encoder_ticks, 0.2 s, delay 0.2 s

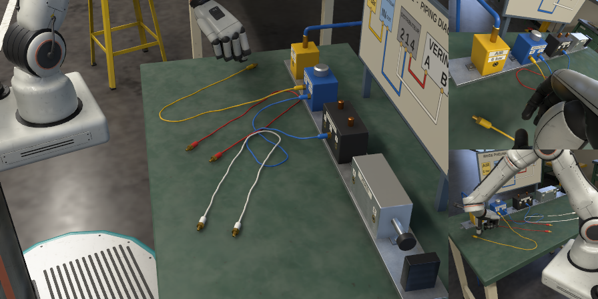R joints -23 28 107 -67 63 119, 635 89 909, 17 4 -98, 24 -97 0, 8, tips 24 46 154, 25 88 157, 9 62 105, -14 57 94, -30 56 84. Torso joints 538. Base. Camera -72 -1438 1778, 32 75 -58, 91 -42 -4
1788,2362,3268,1288,2766,3399,8,24,46,154,25,88,157,9,62,105,-14,57,94,-30,56,84,538,0,0,2048

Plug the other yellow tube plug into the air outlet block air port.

1793,2406,3227,1280,2739,3405,8,24,46,154,24,87,157,9,62,105,-14,57,94,-30,56,84,539,0,0,2048
